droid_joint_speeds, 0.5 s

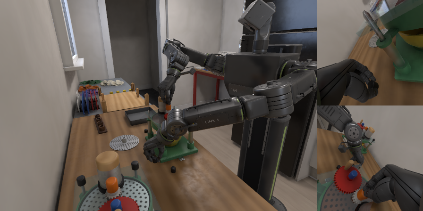R joints 121 45 -113 119 75 -60 64, 502 -116 224, 0 0 -100, 96 27 0, 0, tips 12 35 104, 19 41 105, 5 41 104, -8 35 48, -18 34 44. L joints 86 12 -105 53 112 -40 -24, 649 -3 55, 0 0 -100, -55 84 0, 12, tips 12 -27 104, 20 -51 105, 5 -51 106, -9 -36 47, -18 -35 43. Torso joints 690. Base. Camera 917 503 480, -48 -81 -34, -85 52 -5

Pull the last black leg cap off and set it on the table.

[-0.01, 0.00, -0.01, 0.00, -0.02, 0.01, 0.01, 1.00, 0.000, 0.000, 0.000, 0.000, 0.000, 0.000, 0.000, 0.000, 0.000, 0.000, 0.000, 0.000, 0.000, 0.000, 0.000, -0.10, -0.05, 0.00, -0.12, 0.02, 0.05, -0.08, 0.79, -0.002, 0.029, 0.008, 0.002, -0.017, 0.004, -0.001, -0.019, 0.006, 0.000, 0.000, 0.000, 0.000, 0.000, 0.000, 0.007, 0.000, 0.000, 0.000]
